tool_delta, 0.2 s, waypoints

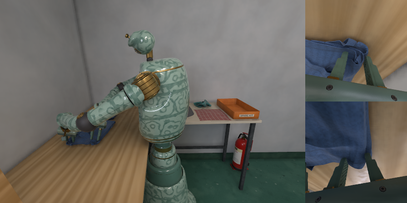R -414 523 858, -19 91 -36, 98 17 -10, 36. L -584 528 855, -25 90 36, -97 -25 -6, 34. Base. Camera 1357, -1 31 95, 100 4 0

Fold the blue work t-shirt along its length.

R500501500500500500496 L500501500500500500496
